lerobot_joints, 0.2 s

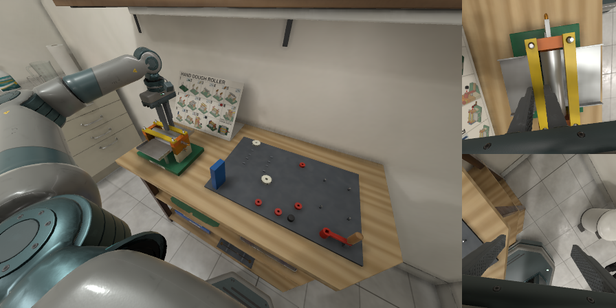R joints 72 80 -49 127 -78 110 -88, 405 -444 185, 0 0 -100, -69 -72 0, 128. L joints 95 80 -83 100 -88 101 -69, 503 572 150, 0 0 -100, -100 0 0, 20. Torso joints 616. Base. Head 29 44. Camera 125 40 545, 63 35 -70, 49 -87 0
{"right_j1.pos": 71.7, "right_j2.pos": 80.1, "right_j3.pos": -48.8, "right_j4.pos": 127.2, "right_j5.pos": -77.9, "right_j6.pos": 110.1, "right_j7.pos": -88.0, "right_grip.pos": 100, "left_j1.pos": 94.8, "left_j2.pos": 79.6, "left_j3.pos": -83.4, "left_j4.pos": 99.7, "left_j5.pos": -87.5, "left_j6.pos": 100.8, "left_j7.pos": -69.4, "left_grip.pos": 16, "t1.pos": 616.5, "forward.pos": 0.0, "left.pos": 0.0, "turn_left.pos": 0.0, "pan.pos": 29.0, "tilt.pos": 44.1}

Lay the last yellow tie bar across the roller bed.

{"right_j1.pos": 71.8, "right_j2.pos": 80.1, "right_j3.pos": -48.8, "right_j4.pos": 127.2, "right_j5.pos": -77.9, "right_j6.pos": 110.2, "right_j7.pos": -88.0, "right_grip.pos": 100, "left_j1.pos": 94.7, "left_j2.pos": 79.3, "left_j3.pos": -83.5, "left_j4.pos": 99.8, "left_j5.pos": -87.8, "left_j6.pos": 101.1, "left_j7.pos": -69.2, "left_grip.pos": 27, "t1.pos": 616.3, "forward.pos": -0.1, "left.pos": 0.1, "turn_left.pos": 0.0, "pan.pos": 29.0, "tilt.pos": 44.1}
